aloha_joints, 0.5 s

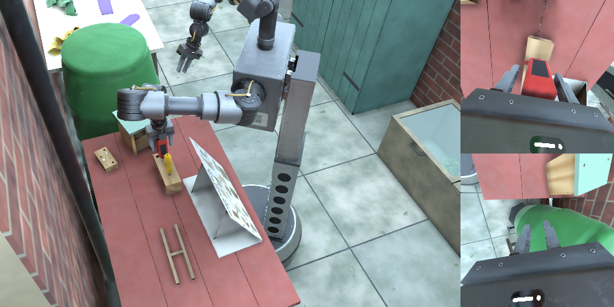R joints 91 51 -94 135 -63 -18 30, 454 -196 259, 31 37 -88, 56 67 48, 27. L joints 102 26 -126 123 -59 -6 -52, 419 209 166, -1 1 -100, -80 -59 0, 70. Torso joints 838. Base. Camera -110 1382 1576, 13 -65 -75, -97 -23 4
[1.775, 0.453, -2.198, 2.140, -1.031, -0.108, -0.909, 0.64, 1.586, 0.882, -1.644, 2.357, -1.091, -0.315, 0.527, 0.24, 0.838, 0.000, 0.000, 0.000]

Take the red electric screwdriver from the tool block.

[1.749, 0.452, -2.205, 2.128, -1.023, -0.133, -0.921, 0.64, 1.587, 0.882, -1.644, 2.358, -1.092, -0.315, 0.528, 0.24, 0.838, 0.000, 0.000, 0.000]
